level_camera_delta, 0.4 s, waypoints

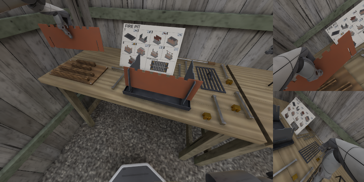R 515 160 303, 0 100 0, -7 0 100, 104, tips 9 -10 133, 25 112 135, 7 113 135, -11 113 131. L -353 173 583, 3 99 10, -31 11 -95, 0, tips 17 -44 133, 18 -57 136, 6 -56 134, -11 -75 133. Base. Camera 425, 0 72 69, 100 0 0

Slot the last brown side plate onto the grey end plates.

R501500500500500500500 L646483472500498500501t503474487i502518492m500506497r500500500 B500500500
